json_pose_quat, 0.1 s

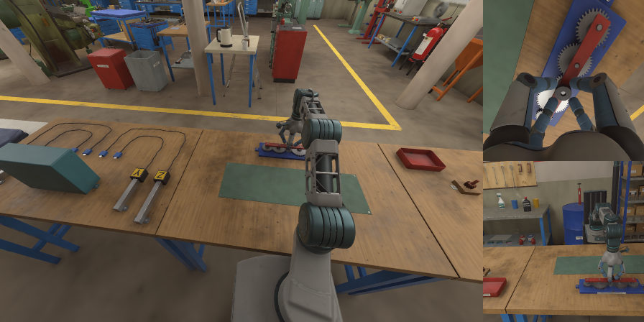R 743 -47 78, 1 0 -100, 93 -36 1, 38, tips 0 -29 157, 29 0 158, 0 28 158, -28 0 157. Base. Camera 19 169 697, 67 5 -74, 7 -100 0
{"arm": {"position": [0.743, -0.047, 0.078], "rotation": [0.002, 0.825, 0.566, 0.002], "gripper": 0.038, "thumb": [0.000, -0.029, 0.157], "index": [0.029, 0.000, 0.158], "middle": [0.000, 0.028, 0.158], "ring": [-0.028, 0.000, 0.157]}, "base": [0.000, 0.000, 0.000]}

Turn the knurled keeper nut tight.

{"arm": {"rotation": [0.002, 0.663, 0.748, 0.003], "thumb": [0.000, -0.028, 0.157], "index": [0.028, 0.000, 0.158]}}
